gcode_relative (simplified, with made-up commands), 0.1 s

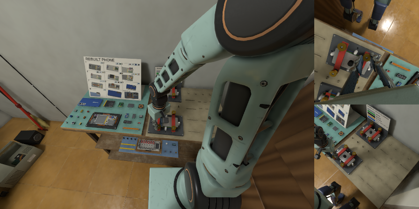R 332 126 71, 0 0 -100, -56 83 0, 27. Base. Head 0 49. Camera -2 135 639, 66 0 -75, 0 -100 0

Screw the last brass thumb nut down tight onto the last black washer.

G91 G1 X0.0 Y0.0 Z0.0 A0.0 B0.1 C-12.4 S19.4
